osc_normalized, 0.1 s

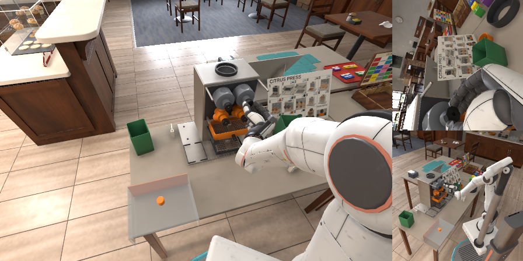R 662 178 317, 82 57 3, 52 -71 -48, 23, tips 21 43 176, 34 89 178, 9 85 178, -15 61 79, -31 59 72. Base. Camera 16 184 827, 63 23 -74, 34 -94 0

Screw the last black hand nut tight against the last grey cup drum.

[-0.002, 0.002, -0.001, 0.109, 0.080, -0.004, 0.87, 0.000, 0.000, 0.000, 0.000, 0.000, 0.000, 0.000, 0.000, 0.000, 0.000, 0.000, 0.000, 0.000, 0.000, 0.000, 0.000, 0.000, 0.000]
